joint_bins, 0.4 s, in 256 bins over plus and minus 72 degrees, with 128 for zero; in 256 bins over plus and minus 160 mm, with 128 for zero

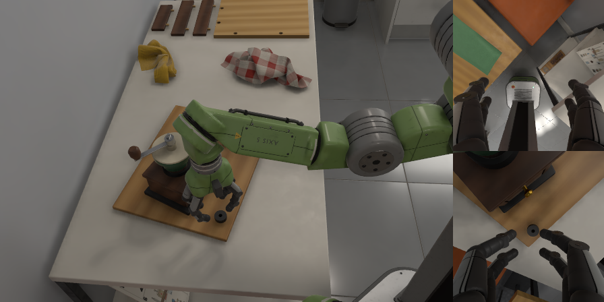R joints 36 -17 81 45 126 140 -79, 416 -448 84, -1 -1 -100, -98 20 1, 37, tips 19 -27 146, 18 26 146, -18 26 147, -18 -27 147. L joints -30 10 76 23 126 140 -113, 512 -57 147, 0 0 -100, 0 -100 0, 126, tips 18 74 147, 18 -74 147, -18 -74 147, -18 74 147. Torso joints 750. Base. Camera 644 -6 832, -35 -56 -76, -80 59 -7

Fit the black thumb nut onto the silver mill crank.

127 121 124 137 133 122 134 75 128 128 128 128 128 128 128 128 128 128 128 128 128 128 128 128 128 128 128 255 128 128 128 128 128 128 128 128 128 128 128 128 128 128 128 128
